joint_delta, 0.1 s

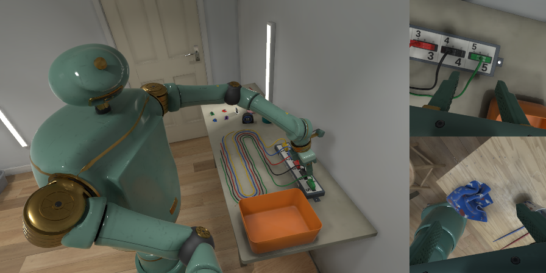R joints 55 -18 58 110 54 157 38, 388 -418 207, 0 0 -100, 0 -100 0, 110. L joints 80 38 -93 71 93 -81 84, 595 297 144, 23 10 -97, 38 -93 -1, 54. Torso joints 421. Base. Camera 453 -424 839, -28 76 -59, 96 24 -14

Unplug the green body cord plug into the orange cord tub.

R499501499497501501502500 L486467509425499521451500 B500500500
